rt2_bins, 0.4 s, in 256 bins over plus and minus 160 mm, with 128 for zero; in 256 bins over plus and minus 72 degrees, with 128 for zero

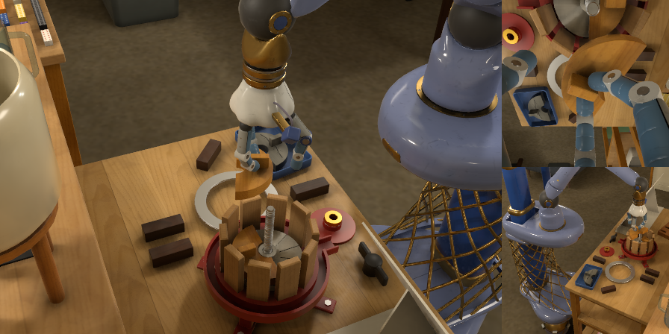R 547 99 242, 1 -1 -100, 87 -50 1, 40, tips 0 -58 146, 11 5 146, -13 7 147. Base. Camera 851 703 843, -32 -66 -68, -91 41 3

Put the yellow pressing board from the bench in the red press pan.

0 105 174 114 128 129 173 209 128 128 128 128 128 128 128 128 128 128 128 128
